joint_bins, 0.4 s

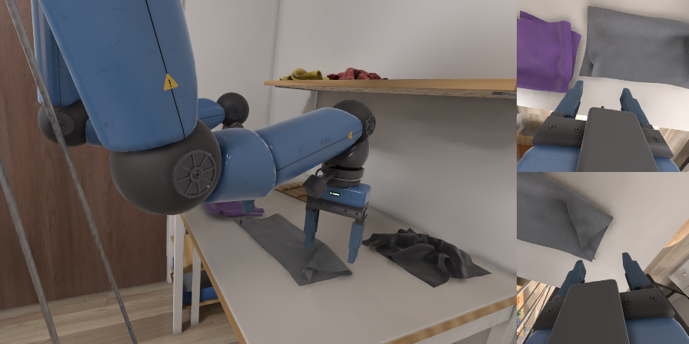R joints -19 11 92 0 -103 -15, 480 -79 79, 1 -1 -100, 56 -83 1, 70. L joints -8 -10 114 -2 -94 8, 409 175 77, 18 0 -98, 1 -100 0, 70. Torso joints 704. Base. Camera 134 -460 336, 43 87 -25, 90 -42 8

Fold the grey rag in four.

126 134 122 126 130 81 189 121 129 127 126 129 136 191 128 128 128 128
